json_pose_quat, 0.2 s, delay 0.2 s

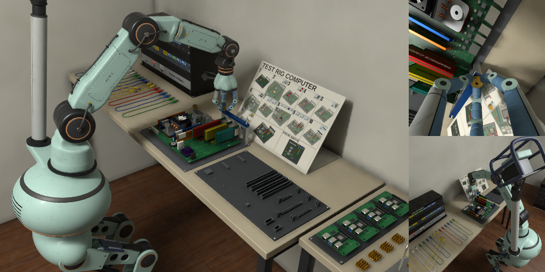R 548 -78 105, 0 0 -100, 100 -2 0, 15, tips 0 -16 146, 13 7 146, -13 8 146. Base. Camera -409 -1246 891, 50 69 -52, 81 -59 0
{"arm": {"position": [0.548, -0.078, 0.105], "rotation": [0.000, 0.713, 0.701, 0.002], "gripper": 0.015, "thumb": [0.000, -0.016, 0.146], "index": [0.013, 0.007, 0.146], "middle": [-0.013, 0.008, 0.146]}, "base": [0.000, 0.000, 0.000]}

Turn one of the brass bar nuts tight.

{"arm": {"position": [0.547, -0.078, 0.106], "rotation": [0.001, 0.749, 0.663, 0.002], "gripper": 0.016, "thumb": [0.000, 0.009, 0.131], "index": [-0.017, -0.008, 0.122], "middle": [0.017, -0.012, 0.122]}}
